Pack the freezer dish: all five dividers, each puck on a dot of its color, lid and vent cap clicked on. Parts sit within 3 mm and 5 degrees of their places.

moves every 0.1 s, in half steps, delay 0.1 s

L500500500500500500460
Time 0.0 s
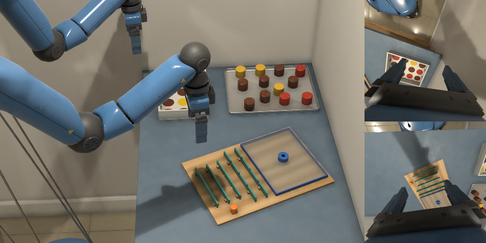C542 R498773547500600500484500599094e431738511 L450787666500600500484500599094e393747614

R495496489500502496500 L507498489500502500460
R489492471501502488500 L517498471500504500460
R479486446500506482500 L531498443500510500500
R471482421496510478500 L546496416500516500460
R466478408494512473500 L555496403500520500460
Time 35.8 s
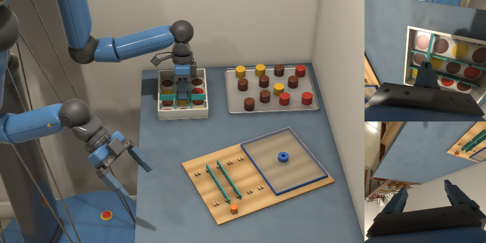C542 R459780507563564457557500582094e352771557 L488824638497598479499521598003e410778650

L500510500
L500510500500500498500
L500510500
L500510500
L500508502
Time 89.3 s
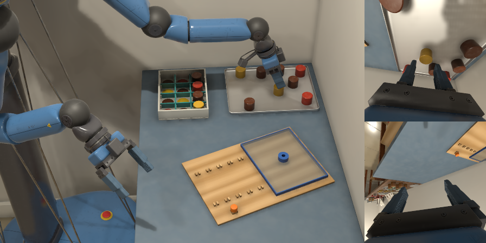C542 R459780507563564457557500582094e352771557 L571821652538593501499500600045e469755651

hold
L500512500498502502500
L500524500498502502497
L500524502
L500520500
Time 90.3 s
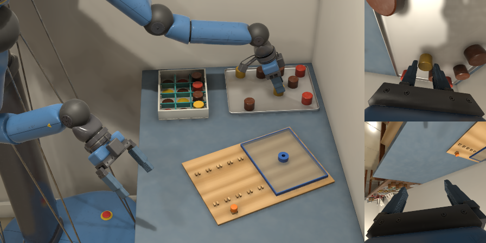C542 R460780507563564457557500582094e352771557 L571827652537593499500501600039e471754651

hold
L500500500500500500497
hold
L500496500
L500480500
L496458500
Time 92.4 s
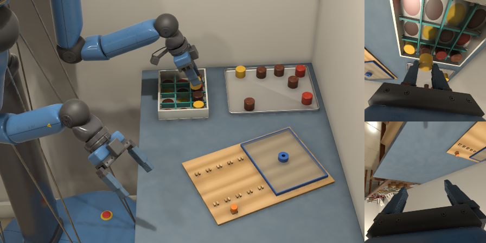C542 R459780507563564457557500582094e352771557 L497811646538593500500501600035e398777651

L474526498
L492518499
hold
hold
hold
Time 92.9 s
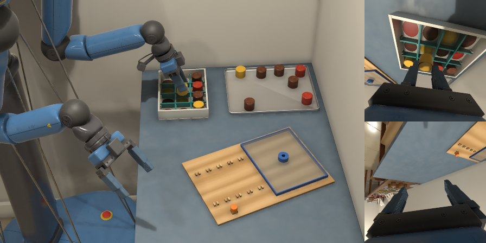C542 R460780507563564457557500582094e352771557 L489816645537593499500501600035e388775652

hold
L500510498
L502524498
L500536500
L500542500
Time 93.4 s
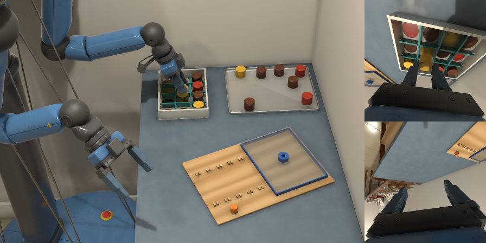C542 R459780507563564457557500582094e352771557 L489819645537593499500501600035e388775652

L500536500
L500522500500500500504
L498510500
hold
hold
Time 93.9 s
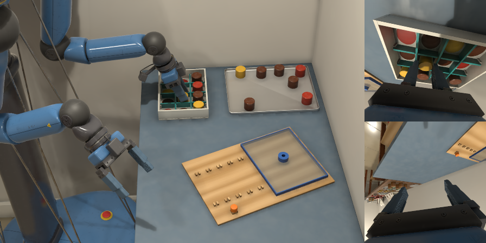C542 R459780507563564457557500582094e352771557 L489826645537593499500501600035e388775652

hold
hold
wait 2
L504476500
L514454503
L551450509500500498500
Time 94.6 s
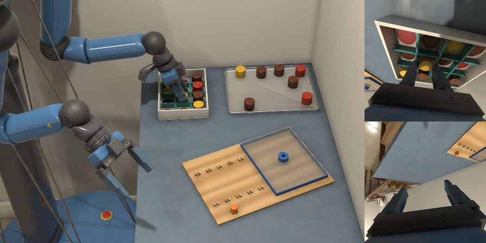C542 R459780507563564457557500582094e352771557 L489825645537593499500501600039e388775652

L593460515500500496506
L617478521501500494500
L624494524501500494500
L627498522501500494500
L625498522499500492500
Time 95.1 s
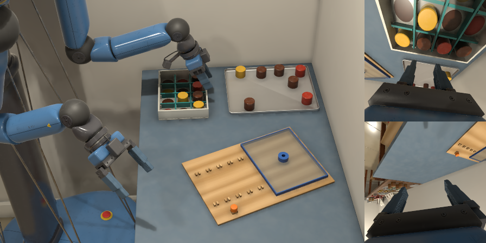C542 R460780507563564457557500582094e352771557 L513816649541591500500501600045e411778650

L623498522499500490500
L625498522501500490500
L625498522501500492500
L625498522501500492500
L627498522501500492500
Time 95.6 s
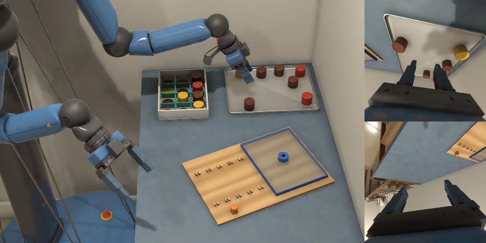C542 R459780507563564457557500582094e352771557 L548816655547588499500501600045e441772652

L623500522501500492500
L607504518501500494500
L591510515500500496500
L567514510500500496500
L538522506
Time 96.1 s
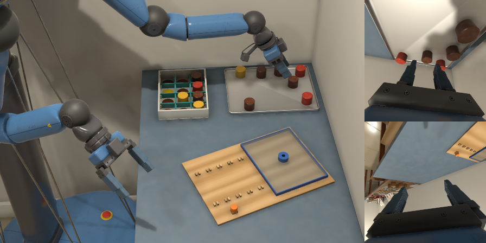C542 R460780507563564457557500582094e352771557 L579817660551586499500501600045e470755655

L516522501
L504512500
hold
hold
hold
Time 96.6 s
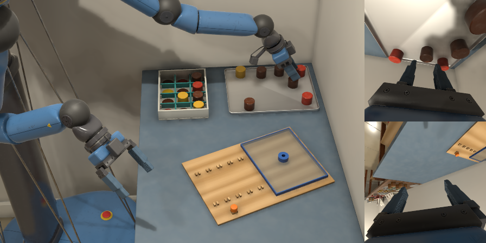C542 R460780507563564457557500582094e352771557 L585821661552585499500500600045e478747655

hold
hold
L500512500500498498500
L500524500500498498497
L500526500
L500520500
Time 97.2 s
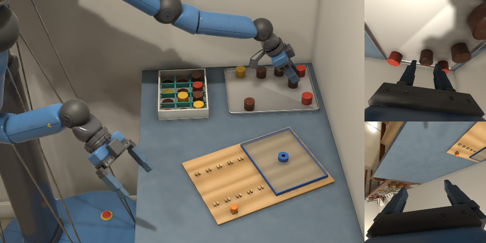C542 R459780507563564457557500582094e352771557 L585824661553585500499500600045e478746655

L500512500
hold
hold
L500498500500500500496
L500498500
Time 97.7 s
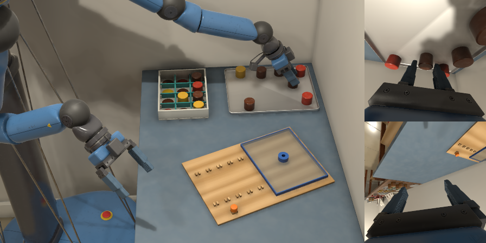C542 R460780507563564457557500582094e352771557 L585827661553585500500500600041e481743656

L500498500500500500497
hold
L500500500500500500497
hold
L500500500500500500497
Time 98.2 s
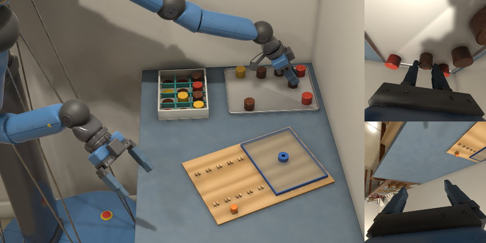C542 R460780507563564457557500582094e352771557 L585826661553585500500500600035e481743656

hold
hold
L500476500
L498454500
L482444500500496500500
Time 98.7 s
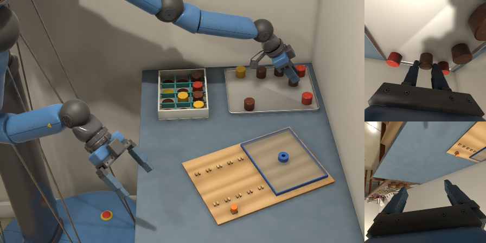C542 R460780507563564457557500582094e352771557 L585823661553585500499500600034e480745655

L468442499500492502500
L456444498500490502500
L430464497500484502500
L400488497500478504500
L386498497500474504500
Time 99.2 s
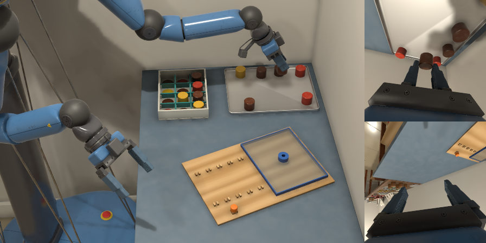C542 R460780507563564457557500582094e352771557 L571811660551586505489500599034e464760653

L382500497500472504500
L382502497500470502500
L384502499500470502500
L386504497500468502500
L386504497502468500500
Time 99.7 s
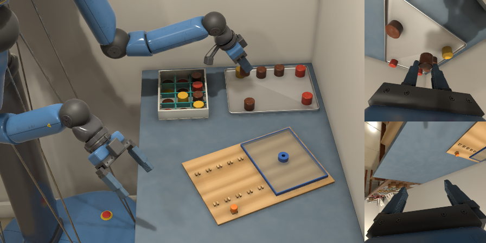C542 R459780507563564457557500582094e352771557 L539810660546587518463501593034e436774650

L384502497502468500500
L382502499502470500500
L382502497502472498500
L382502497502474498500
L388508498502476498500
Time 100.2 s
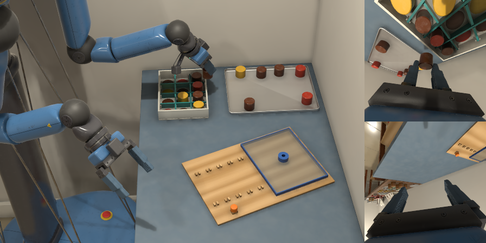C542 R460780507563564457557500582094e352771557 L507810659541586532438500579034e409778650

L400518497502480498500
L434526498502488498500
L468526499500494500500
L488518501
L498508500
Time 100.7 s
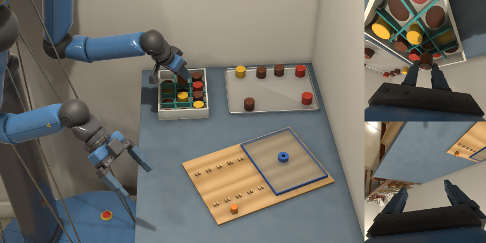C542 R459780507563564457557500582094e352771557 L488815659538585538429500570034e390775655

hold
hold
L500498500
hold
hold
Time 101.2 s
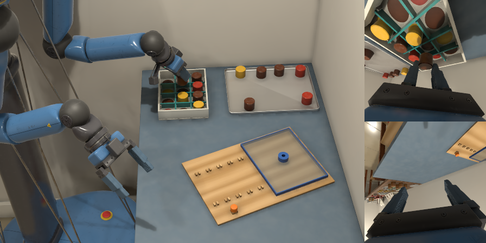C542 R459780507563564457557500582094e352771557 L489816659537585538429500570034e389775655

L500510500
L498524498
L498538500
L500542500
L498534500
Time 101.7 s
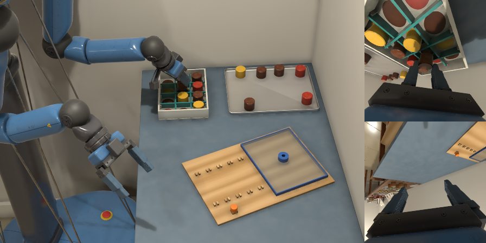C542 R459780507563564457557500582094e352771557 L488822659537585538429500570034e389775655

L498522500500500498505
L500510500
L500502500
hold
L500500500
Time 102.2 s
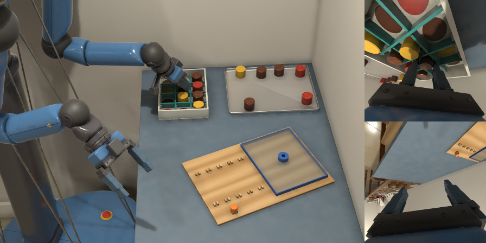C542 R459780507563564457557500582094e352771557 L488826659538584538429501570039e388775655

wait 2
L502478500
L510458503500500502500
L541454510493500507500
L575460519489500511506
L596478523485500515500
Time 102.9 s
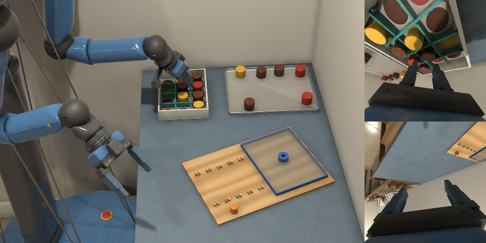C542 R459780507563564457557500582094e352771557 L492819660536586536429500570039e393776653

L606498524482500518500
L608504526482500520500
L604502526480500520500
L602500526480500518500
L600500523480500518500
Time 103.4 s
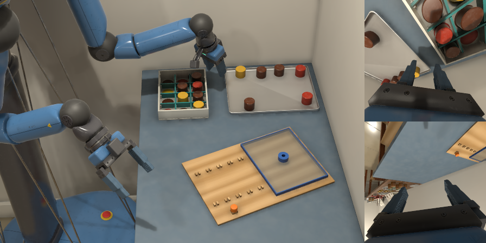C542 R460780507563564457557500582094e352771557 L520817666520596521429500570045e430775651

L600500523482500518500
L596500523482500516500
L583504520487500511500
L569510516491500507500
L557512513493500507500
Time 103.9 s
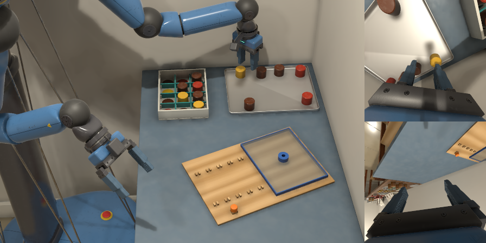C542 R460780507563564457557500583094e352771557 L547818673504600505429500570045e465759658

L539516510493500505500
L520522506
L506518503
hold
L498502498
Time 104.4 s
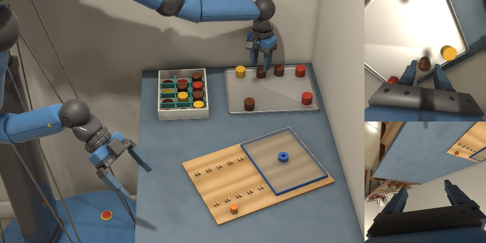C542 R460780507563564457557500582094e352771557 L556822675500600500429500570045e480744662

hold
hold
L500500500
hold
hold
L500512502
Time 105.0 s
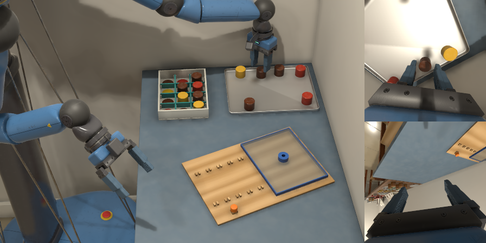C542 R460780507563564457557500582094e352771557 L556823675500600500429500570045e480744662

L498524502500500500497
L500524502
L502518500
L500510500500500500497
hold
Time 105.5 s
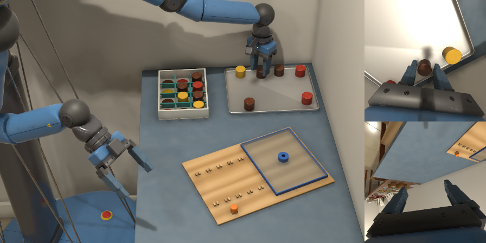C542 R460780507563564457557500582094e352771557 L556828675500600500429500570039e482740662

L500500500500500500497
hold
L500500500500500500497
hold
hold
L500478500
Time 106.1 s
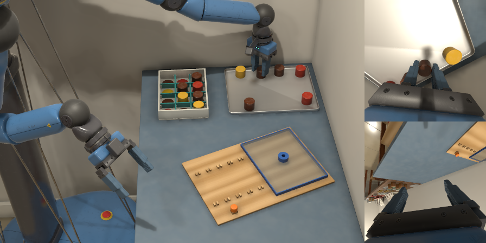C542 R459780507563564457557500582094e352771557 L556828675500600500429500570034e483739663

L498456500
L486442499500492500500
L474436498500484500500
L456444496498474500500
L430466495498464502500
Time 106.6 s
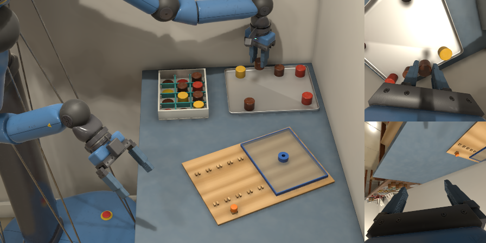C542 R460780507563564457557500582094e352771557 L554816675500600501425500566034e475749661

L412488494500456502500
L410498494500452502500
L414500494500450500500
L416500494500448500500
L416502494500448502500
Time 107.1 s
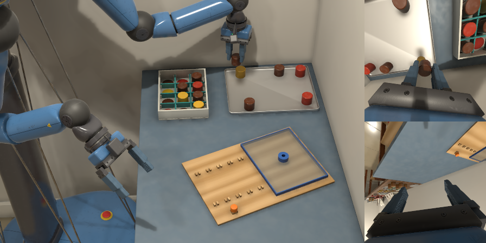C542 R460780507563564457557500582094e352771557 L532812673501600500405501531034e454766659

L418502494500448502500
L420500495500448502500
L422500493500450502500
L420500493500450502500
L418502494500450500500
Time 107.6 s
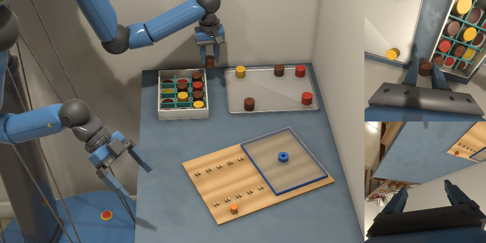C542 R460780507563564457557500582094e352771557 L510812672500600500402500482034e434774656

L414502494500452500500
L408500493500454502500
L408504493500456502500
L416512494500460500500
L434520494500470500500
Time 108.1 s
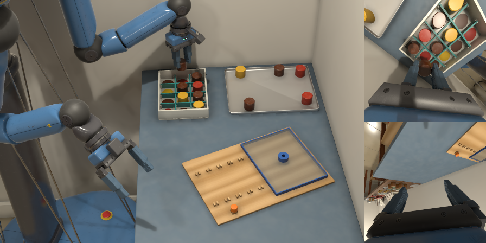C542 R460780507563564457557500582094e352771557 L486812670500600500419500441034e412778651

L462524496500482502500
L484522499
hold
hold
hold
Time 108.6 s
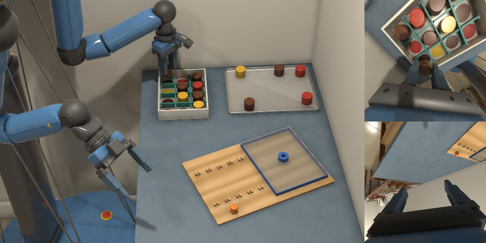C542 R459780507563564457557500582094e352771557 L476817669499600500430499429034e401777648

hold
hold
L500510500
L500524500
L500536500
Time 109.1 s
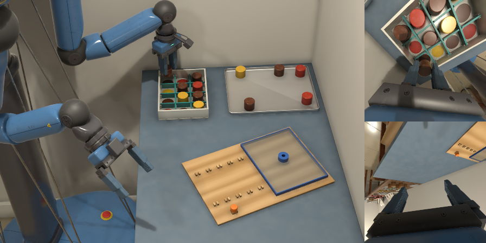C542 R459780507563564457557500582094e352771557 L476818669499600500429499429034e402777648

L500542500
L500534500
L500522500502498498505
L500510500
L498502500500500500500
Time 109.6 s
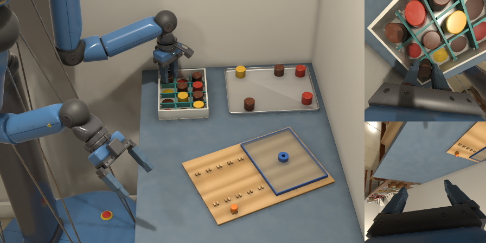C542 R460780507563564457557500582094e352771557 L476827669500600500430500429034e400777647

hold
hold
hold
hold
hold
L504478500
